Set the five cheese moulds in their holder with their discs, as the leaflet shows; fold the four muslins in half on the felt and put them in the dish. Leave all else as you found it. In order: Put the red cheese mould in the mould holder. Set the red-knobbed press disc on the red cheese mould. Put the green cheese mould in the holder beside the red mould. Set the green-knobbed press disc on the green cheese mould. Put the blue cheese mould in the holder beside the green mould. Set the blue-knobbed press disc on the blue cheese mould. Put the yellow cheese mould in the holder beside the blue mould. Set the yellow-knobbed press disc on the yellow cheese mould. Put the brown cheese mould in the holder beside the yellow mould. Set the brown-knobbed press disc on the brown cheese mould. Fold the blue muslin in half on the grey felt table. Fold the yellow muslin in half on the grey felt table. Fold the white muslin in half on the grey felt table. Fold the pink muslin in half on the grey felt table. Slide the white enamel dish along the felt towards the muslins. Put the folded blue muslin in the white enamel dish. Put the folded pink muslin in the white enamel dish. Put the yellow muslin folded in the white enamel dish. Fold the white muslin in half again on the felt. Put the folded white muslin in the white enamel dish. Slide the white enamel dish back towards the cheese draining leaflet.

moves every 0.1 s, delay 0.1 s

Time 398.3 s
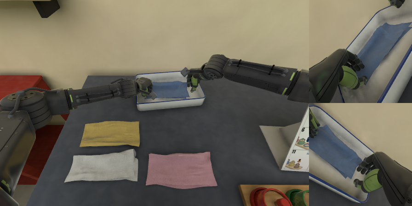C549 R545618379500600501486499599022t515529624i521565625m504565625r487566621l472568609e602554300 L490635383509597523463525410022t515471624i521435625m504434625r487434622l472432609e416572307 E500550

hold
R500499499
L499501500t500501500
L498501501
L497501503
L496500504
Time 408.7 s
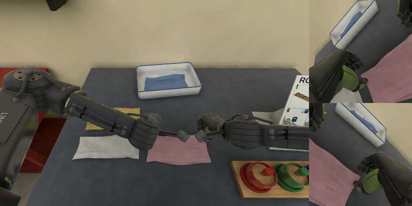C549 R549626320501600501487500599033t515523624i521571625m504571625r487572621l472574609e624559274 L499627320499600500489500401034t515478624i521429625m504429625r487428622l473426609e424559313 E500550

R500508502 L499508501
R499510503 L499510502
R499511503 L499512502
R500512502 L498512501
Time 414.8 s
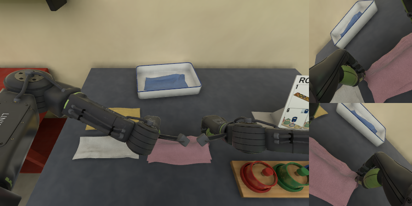C549 R549626318501600501487500599000t514537625i519551626m504550625r487547622l472549609e625559272 L499626317499600500489500401000t515460623i517448626m504451625r487453622l473451609e425560313 E500550

hold
R499494500 L499495499
R499488500 L499490499
R499482500 L499484501
R499479501 L499480502
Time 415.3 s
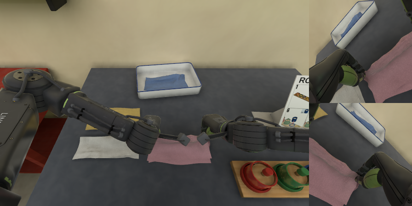C549 R549623318501600501487499599000t514537625i519551626m504550625r487547622l472549609e625558272 L499624316499600500489500401000t515460623i517448626m504451625r487453622l473451609e424559313 E500550

R498478503 L499478502e499484501
R498479504 L499479503
R498479506500499500500 L499480505
R498480508 L498481507500499500500
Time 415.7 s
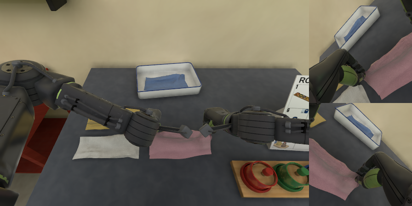C549 R549614319500600501487499599000t514537625i519551626m504550625r487547622l472549609e625554272 L499615318500600500489500401000t515460623i517448626m504451625r487453622l473451609e424553314 E500550

R498480511500499499500 L498481509
R498480513 L498481511
R498482515500498500500e498490506 L498482512
R498484516 L497483513
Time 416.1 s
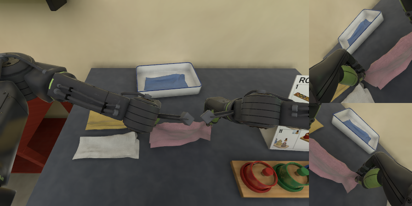C549 R548606324501600500485500599000t514537625i519551626m504550625r487547622l472549609e624551274 L499607322500600500490500401000t515460623i517448626m504451625r487453622l473451609e422549313 E500550

R498485516501499500500 L497484514501499500500
R497487516501499500500 L498487514
R497489517501499500500 L498488515501499500500
R497489517502498500500 L497489515501498499500e497491498
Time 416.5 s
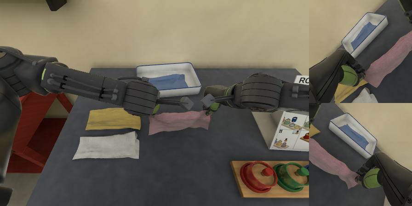C549 R548600331500600501483499599000t514537625i519551626m504550625r487547622l472549609e623548277 L498601328499600501491501400000t515460623i517448626m504451625r487453622l473451609e420545312 E500550

R497489518 L497490516502498499500
R497490518502499500500e495495508 L497490516502499500500
R496491519502499500500e494493509 L497491517502499500500
R496492520502499500500 L496492519502498500500
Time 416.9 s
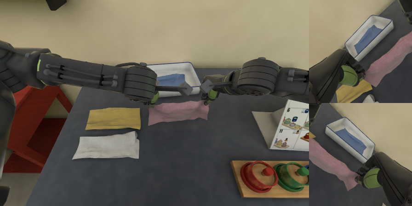C549 R547596340500600503481497598000t514537625i519551626m504550625r487547622l472549609e621546280 L497597336500600503493503400000t515460623i517448626m504451625r487453622l473451609e419542312 E500550

R497494521502499500500 L496493519
R496493521502498500500 L497493519502499500500
R497496517 L497495516502499500500
R497497512501499500500 L497497511
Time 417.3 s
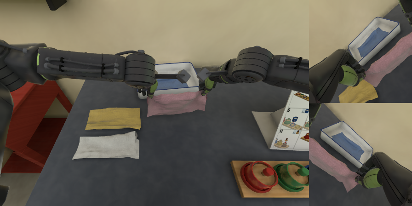C549 R546593349500600505479495598000t514537625i519551626m504550625r487547622l472549609e618544284 L496594344499600505495505400000t515460623i517448626m504451625r487453622l473451609e418541311 E500550

R498498506 L498498505
hold
hold
hold
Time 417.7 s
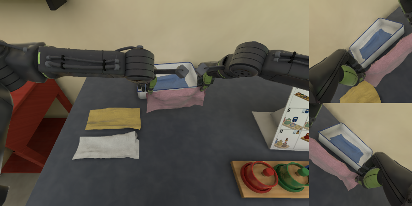C549 R545592353500600506478494597000t514537625i519551626m504550625r487547622l472549609e617544286 L496593348499600505495505400000t515460623i517448626m504451625r487453622l473451609e418541311 E500550

hold
hold
hold
L499499499
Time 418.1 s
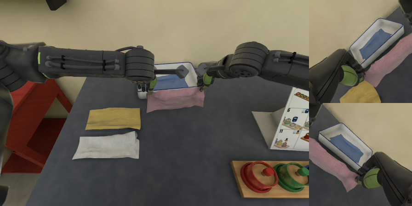C549 R545592353500600506478494597000t514537625i519551626m504550625r487547622l472549609e617545286 L496593348499600506495506400000t515460623i517448626m504451625r487453622l473451609e418541311 E500550

hold
hold
hold
hold
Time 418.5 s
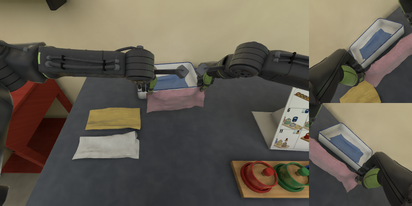C549 R545592353500600506478494597000t514537625i519551626m504550625r487547622l472549609e617545286 L496593348499600506495506400000t515460623i517448626m504451625r487453622l473451609e418541311 E500550

hold
hold
hold
hold
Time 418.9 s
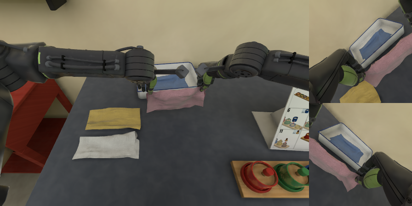C549 R545592353500600506478494597000t514537625i519551626m504550625r487547622l472549609e617545286 L496593348499600506495506400000t515460623i517448626m504451625r487453622l473451609e418541311 E500550

hold
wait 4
B505500500
B516500500
B530500500
